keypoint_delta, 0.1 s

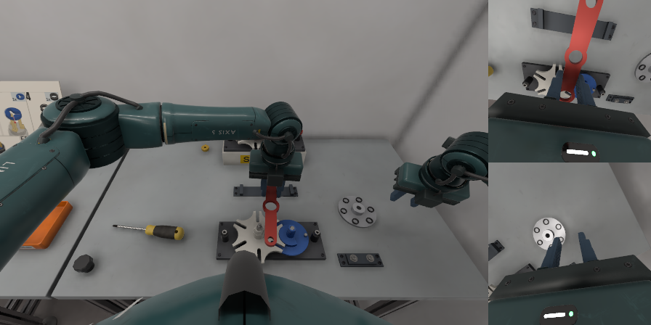R 388 445 311, 12 95 27, 92 -1 -39, 33. L 68 448 335, 0 100 1, 100 0 -9, 25. Base. Head 0 46. Camera 564, 0 72 70, 100 0 0

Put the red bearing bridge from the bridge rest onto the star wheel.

R500500500 L502498485473500495527500502 B500500500 E500500
